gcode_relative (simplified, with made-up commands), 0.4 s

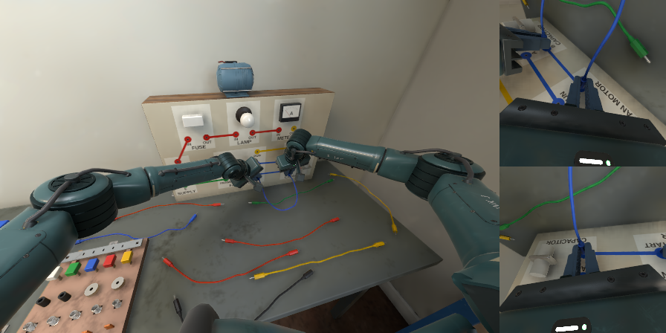R 606 -308 82, 43 -15 -89, -1 98 -17, 10. L 604 -173 84, 48 -57 -67, 0 76 -65, 10. Base. Head -14 35. Camera 110 -21 493, 80 -20 -57, -24 -97 0

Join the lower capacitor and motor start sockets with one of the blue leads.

T1 G91 G1 X7.0 Y0.2 Z0.5 A0.0 B-0.9 C-0.3 S0.0
T2 G91 G1 X6.8 Y0.9 Z0.0 A0.0 B-0.2 C0.3 S0.0
M100 (base) -0.4 0.0 0.0
